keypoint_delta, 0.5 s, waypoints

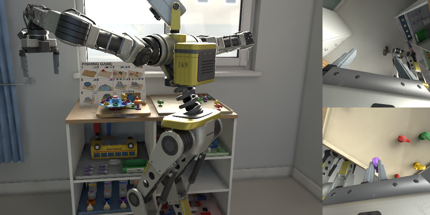R 186 325 1662, -3 100 -3, 53 4 85, 11. L -444 137 1066, 0 100 0, 63 0 78, 110. Base. Camera 1197, 0 24 97, 100 -1 0

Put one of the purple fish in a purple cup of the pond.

R312477513517501508485499496 L500500500 B500500500
